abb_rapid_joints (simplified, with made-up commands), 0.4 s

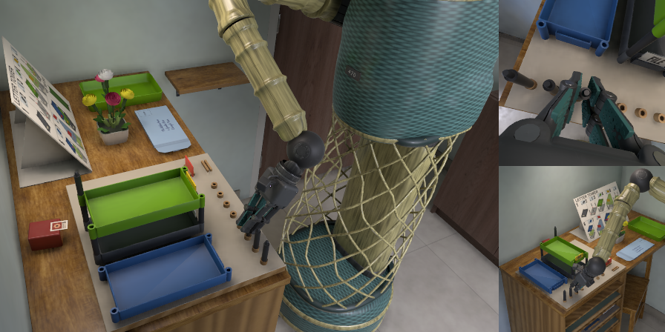R joints 108 -2 56 106 65 66 123, 665 208 72, 54 -4 -84, -8 -100 0, 13. Torso joints 774. Base. Camera 1110 805 838, -46 -64 -62, -85 52 8
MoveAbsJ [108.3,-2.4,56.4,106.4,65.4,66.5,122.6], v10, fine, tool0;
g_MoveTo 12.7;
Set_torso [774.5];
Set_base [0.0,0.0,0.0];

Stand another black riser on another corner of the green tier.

MoveAbsJ [111.3,1.4,57.9,102.2,70.3,64.2,112.8], v300, fine, tool0;
g_MoveTo 0.0;
Set_base [0.2,0.0,0.0];
